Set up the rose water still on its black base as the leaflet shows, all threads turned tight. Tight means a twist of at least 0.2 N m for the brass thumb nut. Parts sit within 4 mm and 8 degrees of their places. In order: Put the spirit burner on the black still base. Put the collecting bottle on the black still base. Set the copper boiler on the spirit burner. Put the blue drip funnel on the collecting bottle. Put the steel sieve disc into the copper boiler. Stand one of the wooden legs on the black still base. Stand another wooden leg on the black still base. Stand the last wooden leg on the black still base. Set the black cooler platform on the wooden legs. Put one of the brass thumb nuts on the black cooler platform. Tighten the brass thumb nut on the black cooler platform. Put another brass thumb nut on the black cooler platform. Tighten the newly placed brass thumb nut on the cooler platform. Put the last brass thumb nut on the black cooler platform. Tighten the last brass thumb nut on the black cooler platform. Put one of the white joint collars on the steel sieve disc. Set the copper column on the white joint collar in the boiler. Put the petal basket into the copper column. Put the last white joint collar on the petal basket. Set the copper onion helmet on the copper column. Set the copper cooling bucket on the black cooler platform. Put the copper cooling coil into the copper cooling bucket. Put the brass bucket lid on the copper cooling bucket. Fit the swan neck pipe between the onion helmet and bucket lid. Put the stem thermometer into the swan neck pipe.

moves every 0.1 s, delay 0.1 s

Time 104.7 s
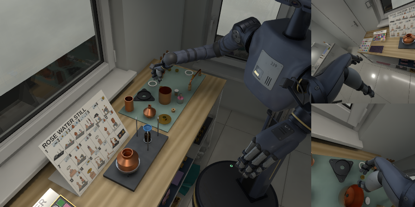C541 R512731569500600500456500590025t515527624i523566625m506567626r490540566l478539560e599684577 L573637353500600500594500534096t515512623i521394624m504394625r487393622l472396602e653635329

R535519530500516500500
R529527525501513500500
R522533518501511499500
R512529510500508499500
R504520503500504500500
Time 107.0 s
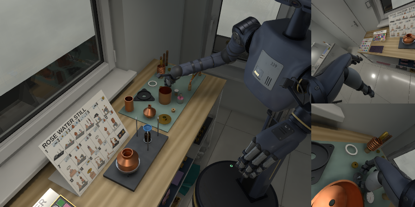C541 R526758580500600500479500598022t515528624i523565625m506565626r490540566l478539560e609690570 L573637353500600500594500534096t515512623i521394624m504394625r487393622l472396602e653635329

Rt500505500i500496500m500494500
Rt500504500i500496500m500494500
Rt500504500i500496500m500494500
Rt500504500i500496500m500494499
Rt500505500i500495500m500494499
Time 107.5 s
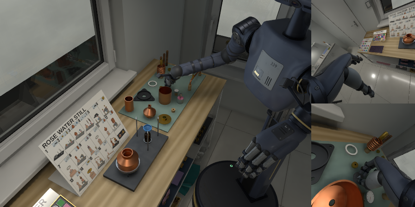C541 R526758580500600500479500598008t515534625i523559625m506556626r490540566l478539560e609690570 L573637353500600500594500534096t515512623i521394624m504394625r487393622l472396602e653635329

Rt500499500i500495500m500499500
Rt500502499i500500499m500499499
Rt501508498i500498499m500497498r500500499l501500499
Rt501514496i499497498m500495497r500500497l501500497
Rt501512497
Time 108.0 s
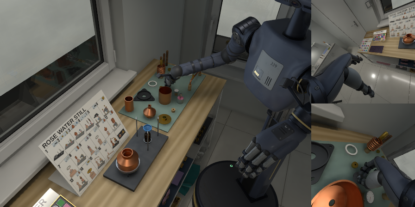C541 R526758580500600500479500598005t515536624i524557625m506555625r490540565l479539558e609690570 L573637353500600500594500534096t515512623i521394624m504394625r487393622l472396602e653635329

R500495500t501510497i499495498m499494498r500500497l501500497
R500486500500498500500r500500497
R500474498500495500500r500500497l500500498e504488512
R499462496500492500500i499494498m500497498r500500497l500500498e505483517
R497454491500489500500e504481518
